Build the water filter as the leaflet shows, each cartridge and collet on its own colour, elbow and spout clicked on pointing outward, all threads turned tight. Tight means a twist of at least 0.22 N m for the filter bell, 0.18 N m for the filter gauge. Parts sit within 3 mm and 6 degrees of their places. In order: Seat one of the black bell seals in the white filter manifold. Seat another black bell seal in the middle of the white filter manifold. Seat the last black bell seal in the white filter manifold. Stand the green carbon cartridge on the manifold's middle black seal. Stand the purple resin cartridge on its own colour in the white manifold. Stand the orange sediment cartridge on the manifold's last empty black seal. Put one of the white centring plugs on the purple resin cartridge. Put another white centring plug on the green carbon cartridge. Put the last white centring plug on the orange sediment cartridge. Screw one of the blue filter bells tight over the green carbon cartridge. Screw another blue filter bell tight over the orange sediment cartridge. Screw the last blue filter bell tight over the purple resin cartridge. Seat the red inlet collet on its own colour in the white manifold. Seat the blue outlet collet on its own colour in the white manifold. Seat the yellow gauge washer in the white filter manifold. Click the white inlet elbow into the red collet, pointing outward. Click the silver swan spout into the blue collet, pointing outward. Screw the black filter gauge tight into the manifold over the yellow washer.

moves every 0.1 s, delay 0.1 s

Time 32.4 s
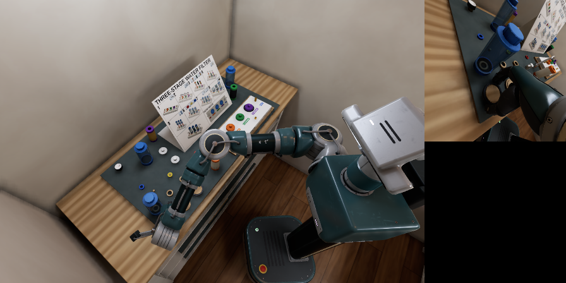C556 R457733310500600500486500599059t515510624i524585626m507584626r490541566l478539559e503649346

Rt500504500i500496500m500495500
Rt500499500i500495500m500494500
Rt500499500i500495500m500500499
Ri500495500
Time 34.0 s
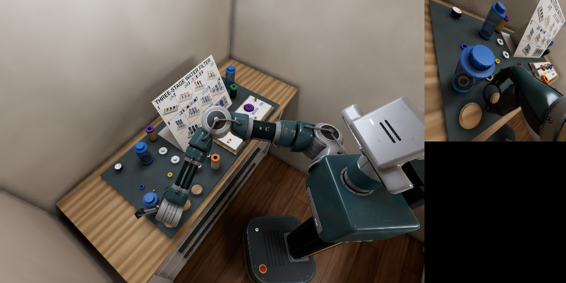C556 R460724329500600499486501599053t515511625i524578625m506579625r490541559l479540554e505641362

R512491556r500501499l500501499
R512491557e520489546
R512490557e523487544
R513490557
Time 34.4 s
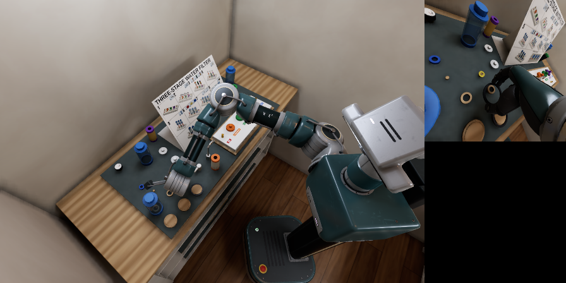C556 R465721355500600499486501599053t515511625i524578625m506579625r490542558l478541552e514634387

R515490556e531500547
R519491556e535505547
R522490554e539504545
R525490553
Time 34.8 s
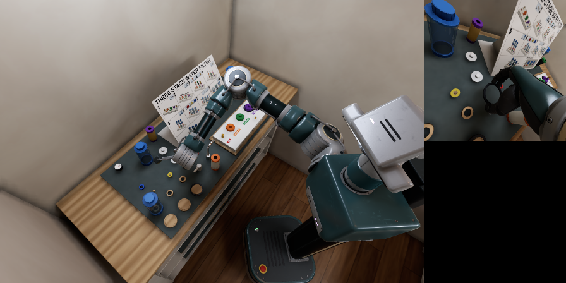C556 R471717375500600499486501599053t515511625i524578625m506579625r490542558l478541552e524634402

R528490551
R531490549e551511539
R535490547
R538490545501500500500
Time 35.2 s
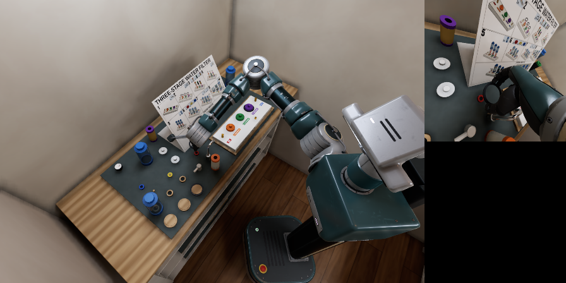C556 R483713398500600499486501599053t515511625i524578625m506579625r490542558l478541552e548637422

R541490542
R543490540
R545491538
R546491536
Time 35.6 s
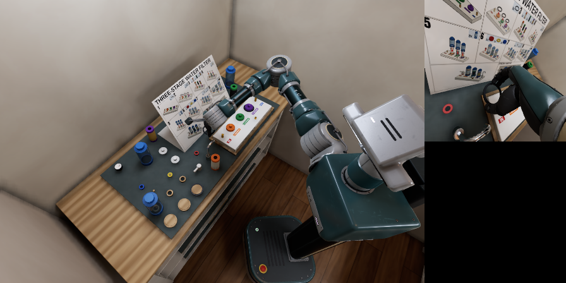C556 R498710413500600500486500599053t515511625i524578625m506579625r490542558l478541552e567643430

R547491535
R548490535
R548491535
R548493535
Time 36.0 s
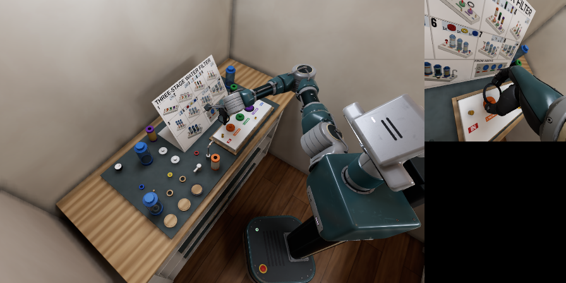C556 R516706427500600499486501599053t515511625i524578625m506579625r490542558l478541552e594654432

R546502534
R543514532
R534528525
R521539516
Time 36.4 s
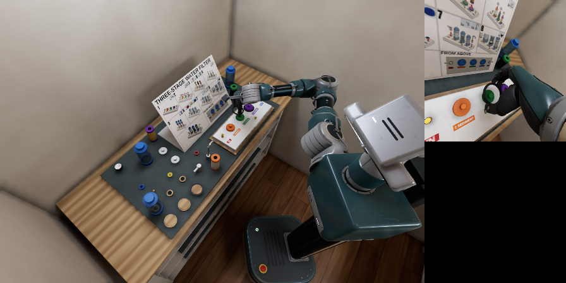C556 R534709441500600499486501599053t515511625i524578625m506579625r490542558l478541552e618662426

R510539507
R503529502e502503498
R500516500
R499507499
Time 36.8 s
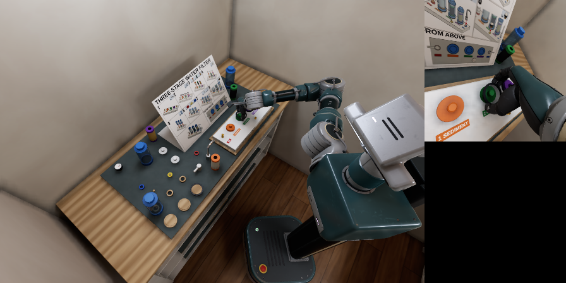C556 R538722444500600500486500599053t515511625i524578625m506579625r490542558l478541552e625662423

Rt499508499r500501499
hold
hold
hold
